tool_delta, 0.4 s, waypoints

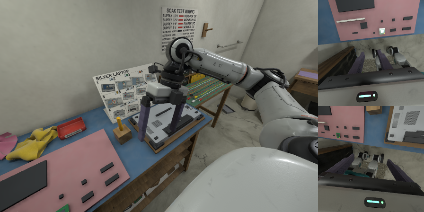R -1 312 270, -21 95 -25, 78 31 54, 128. L -335 303 -20, 0 100 0, 76 0 66, 50. Base. Head -41 37. Camera 1349, 0 60 80, 100 0 0

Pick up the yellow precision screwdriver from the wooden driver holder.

R495475504479504491500 L500500500500500500500
